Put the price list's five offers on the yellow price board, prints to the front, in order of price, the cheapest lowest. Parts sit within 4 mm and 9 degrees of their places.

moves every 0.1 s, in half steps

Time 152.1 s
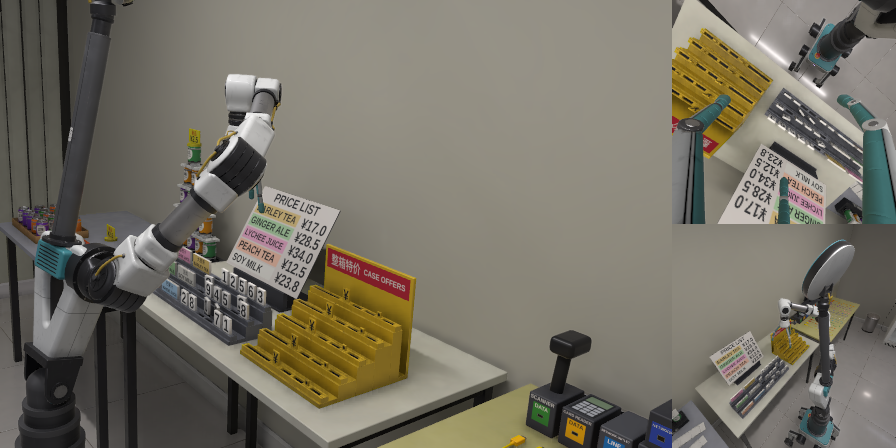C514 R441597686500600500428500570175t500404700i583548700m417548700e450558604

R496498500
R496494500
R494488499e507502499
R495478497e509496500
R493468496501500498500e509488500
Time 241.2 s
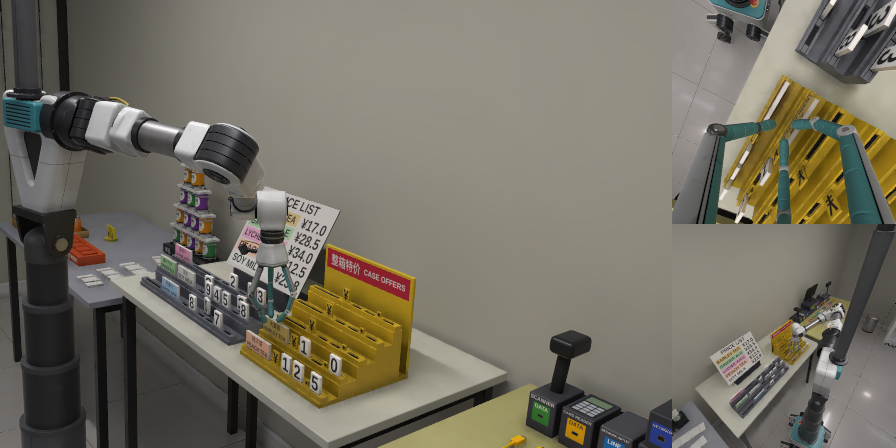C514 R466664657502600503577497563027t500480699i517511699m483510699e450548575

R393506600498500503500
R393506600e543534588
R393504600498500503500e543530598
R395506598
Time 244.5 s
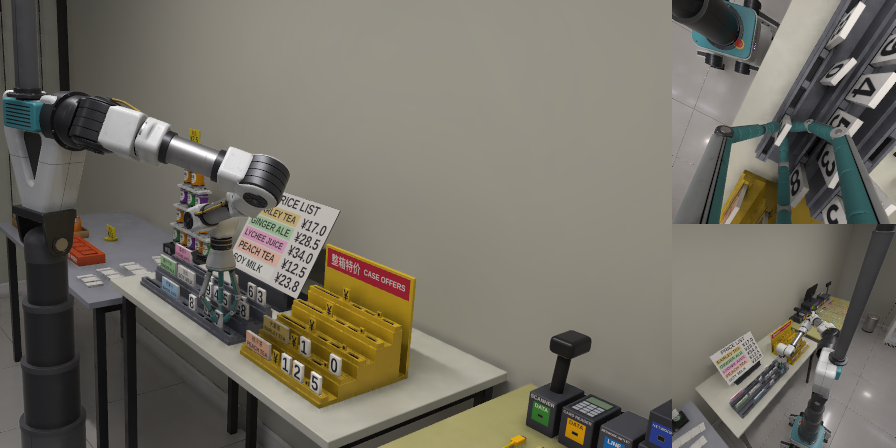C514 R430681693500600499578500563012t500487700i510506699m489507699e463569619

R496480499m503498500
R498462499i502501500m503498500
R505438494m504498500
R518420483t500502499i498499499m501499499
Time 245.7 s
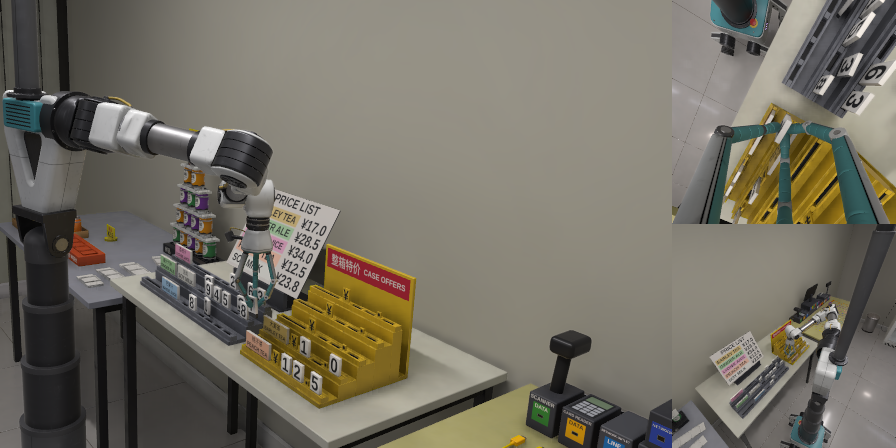C514 R458660667499600500578501563004t500488699i506505698m496504698e456551585

R608470399498500499500i494493497m507489495
R609472397
R609470397t500510496i491494496m509493495
R609472397
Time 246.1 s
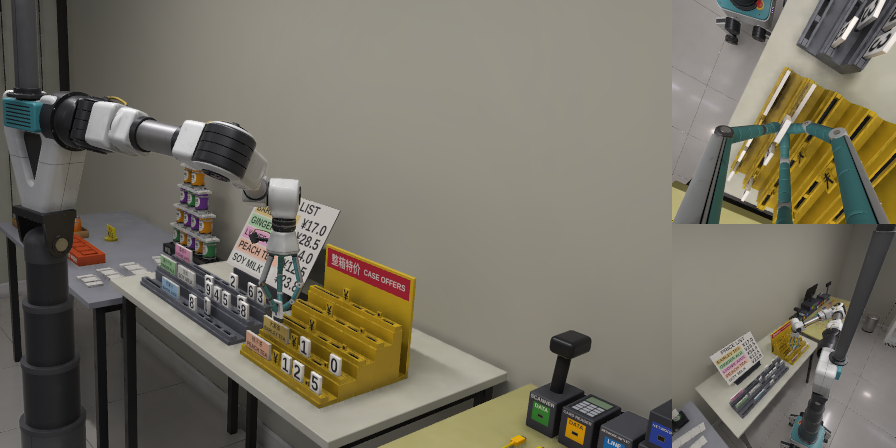C514 R476655651499600499578501563004t500488699i506505697m496504698e449546573

R609472397497500500500
R606480397
R602498402
R594524410
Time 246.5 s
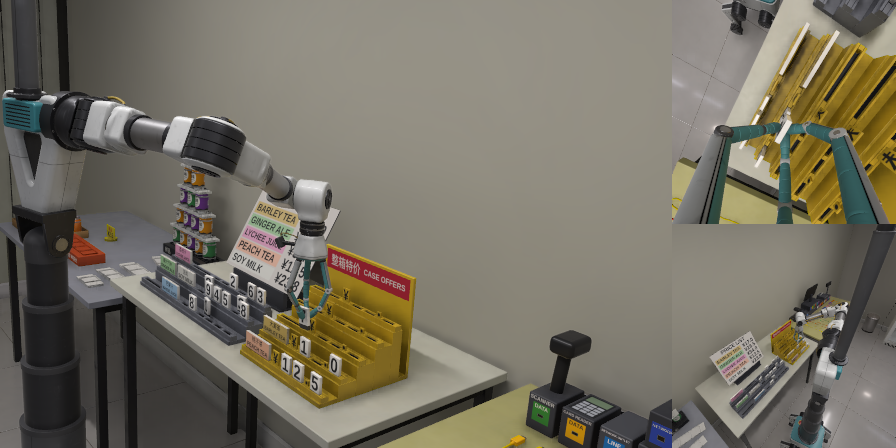C514 R493654635498600499578502563004t500489698i505505697m496505698e445544567

R568552434
R539570459
R516568482
R505552494
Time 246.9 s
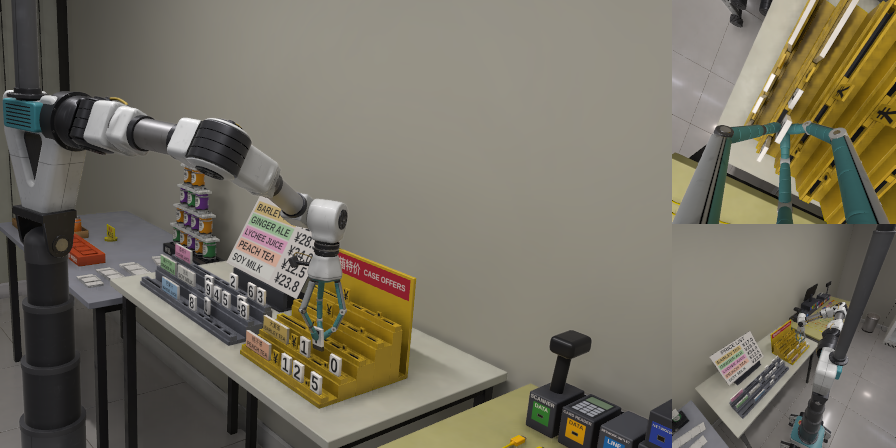C514 R501664628498600498578502563004t500489698i505505697m496505698e446545570

R498532496
hold
hold
hold
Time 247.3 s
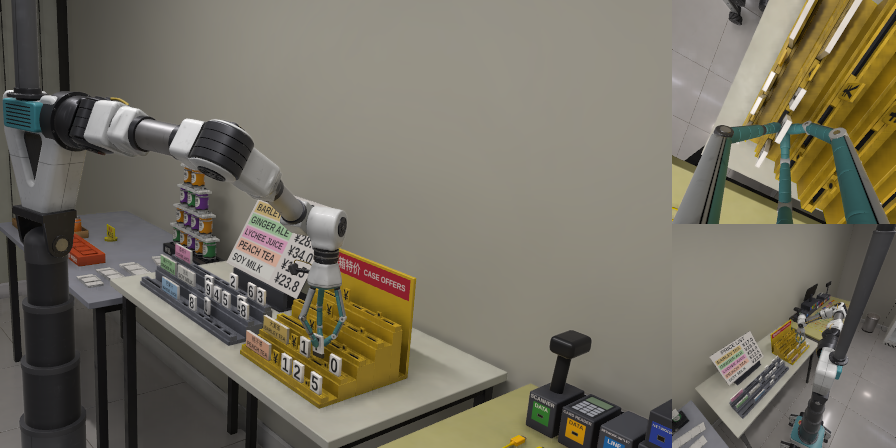C514 R501667628499600498578502563004t500489698i505505697m496505698e447546571

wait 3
R497496500t500509497i492493496m509491495
R496496502
Re500508497
hold
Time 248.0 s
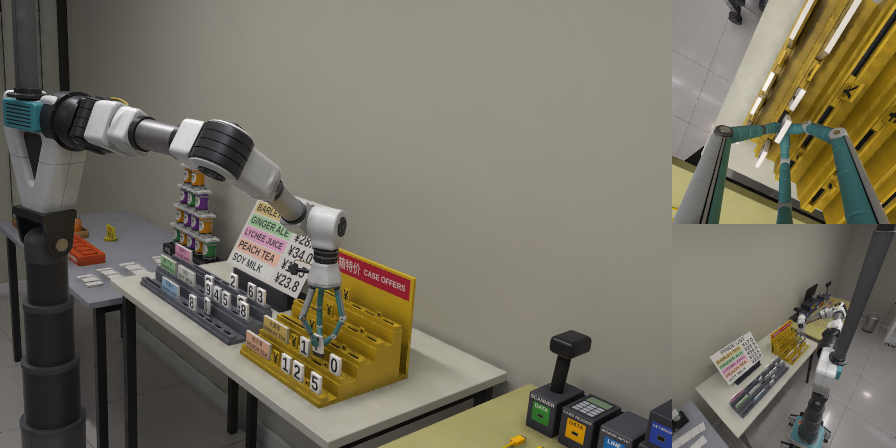C514 R501667628499600498578502563004t500488699i506505697m496504698e447546571

hold
hold
hold
hold
R498500496505500506500
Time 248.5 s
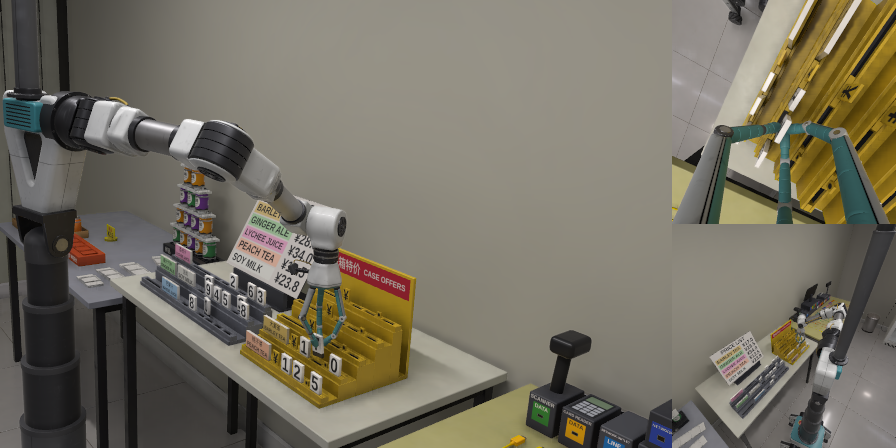C514 R501667628499600498578502563004t500488699i506505697m496504698e447546571

R500504493509500512500
R502508491512500514500
R500508493510500513500
R499508494
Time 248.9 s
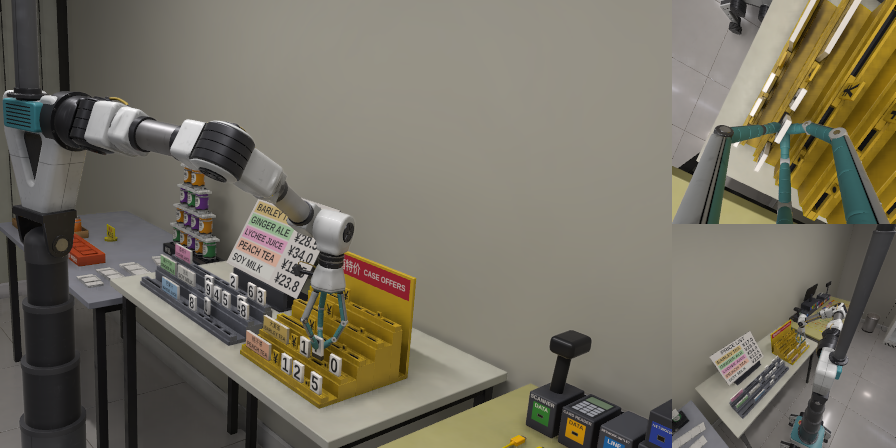C514 R501668627493600503578504563004t500488699i506505697m496504698e448546572

R497508498504500505500
R497512498
R496514499
R497516500
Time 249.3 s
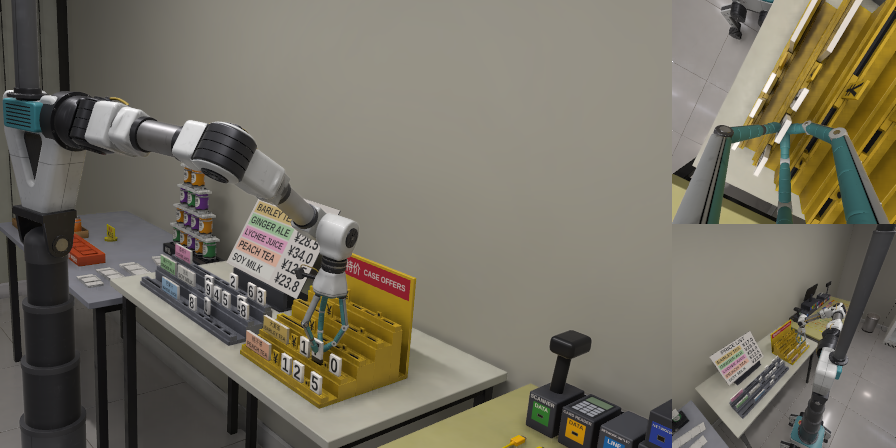C514 R501670627490599505577505563004t500488699i506505697m496504698e449547573

R497516500
R497514500
R496512499
hold
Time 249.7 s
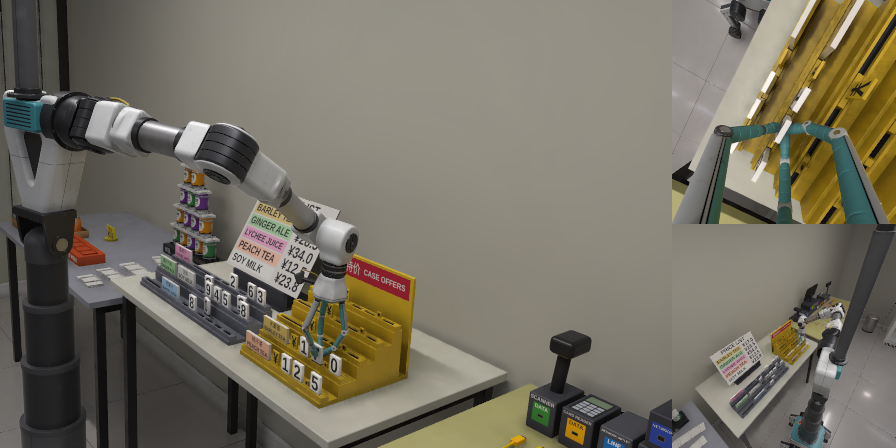C514 R501673627490599505577505563004t500488699i506505697m496504698e450548574

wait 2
R497498500t500507498i494495497m506493497
R497496500t500502499i498498499m502498499
Rt500499500i501500500m499500500
Rt500499500i501501500m499501500
R497494500t500499500i502501500m499501500
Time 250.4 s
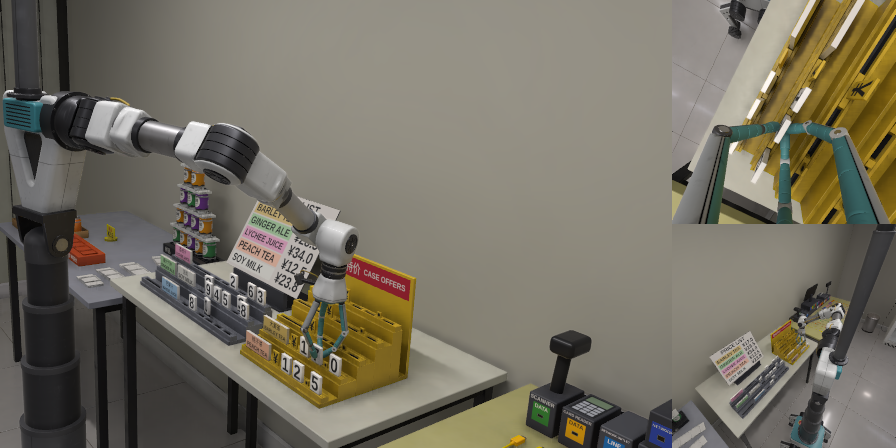C514 R501674627490599505577505563007t500486699i507505697m495505698e450548574

R496490499t500498500i502501500m498501500
R497474500t500494500i506503501m493503501
R493458502t500494500i508504501m491504501
R483436515t500497500i507503501m492503501
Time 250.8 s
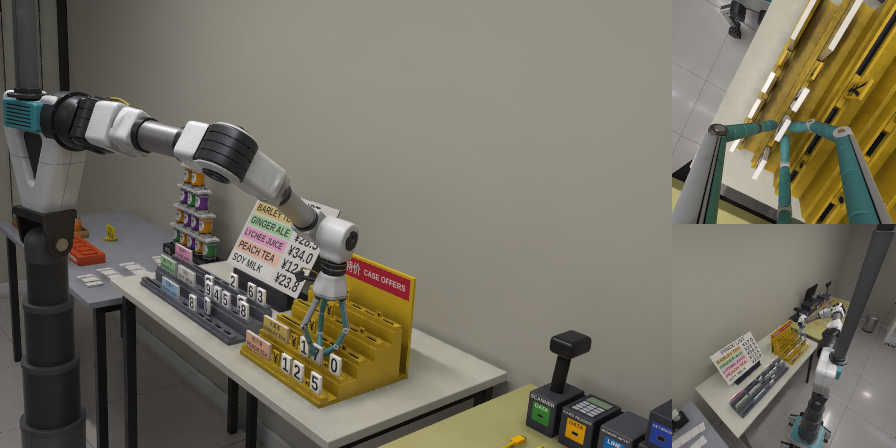C514 R501671627490599505577505563020t500480699i512508698m488508699e449547573

R467426533i505502501m495502501
R445432566
R424448590t500500501
R410468608m499500500
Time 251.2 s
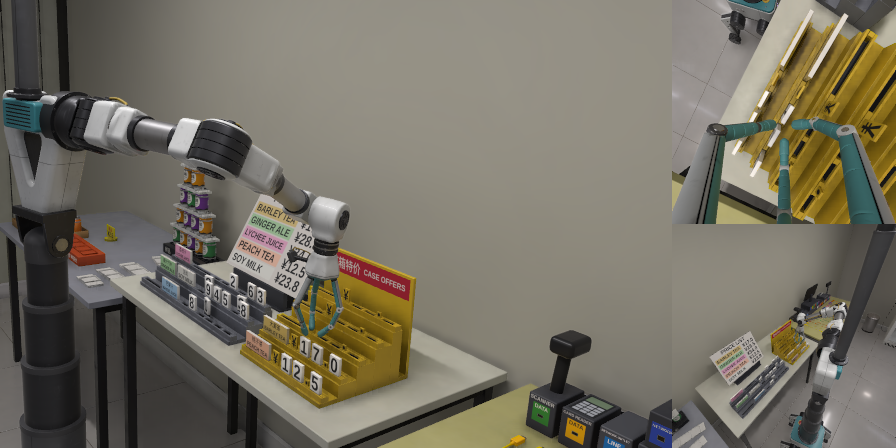C514 R496662633490599505578504563027t500480699i517510699m483510699e447545570

R401482616498500499500
R399490619500500497500
R399494619500500497500
R398496621500500497500
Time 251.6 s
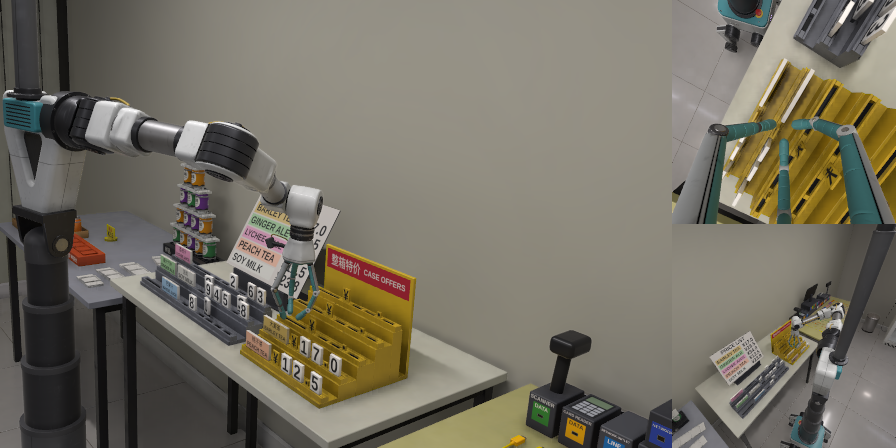C514 R479659654492600504578504563027t500480700i517510699m483510699e450547575

R399496619
R397496618500500497500
R397496618e539526580
R398496621500500497500e539528590
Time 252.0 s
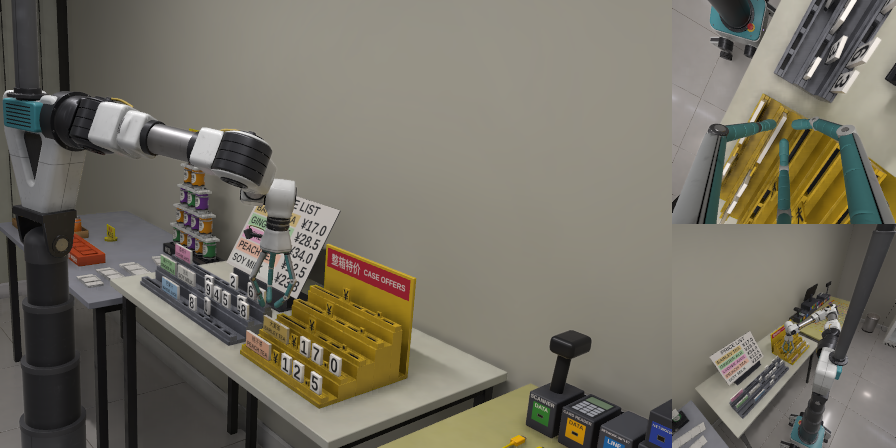C514 R464659673493600503578503563027t500480700i517510699m483510699e456552586

R401496620500500497500
R399496619500500497500
R399496619500500497500
R396496619500500497500
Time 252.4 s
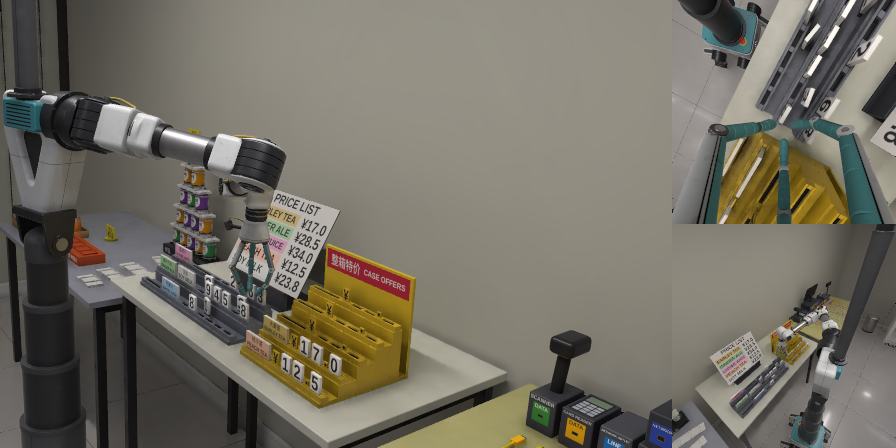C514 R448659692494600503578503563027t500480700i517510699m483510699e462558604

R399496619500500497500e517536629
R399496619500500497500e510534636
R399496619500500497500e502532640
R397496618500500497500e493528644
